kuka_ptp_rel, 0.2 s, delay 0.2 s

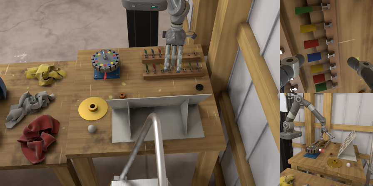R joints -10 24 19 112 -37 42 40, 566 212 94, 23 -2 -97, 97 -6 23, 84, tips 0 -55 176, 30 125 157, 0 52 178, -30 124 158. Torso joints 749. Base. Camera 1717 162 1217, -63 -7 -77, -8 100 -3

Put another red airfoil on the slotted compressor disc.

PTP_REL {A1 -0.12, A2 0.71, A3 -0.04, A4 0.09, A5 -0.36, A6 -0.88, A7 -0.31}
GRIP(84.4)
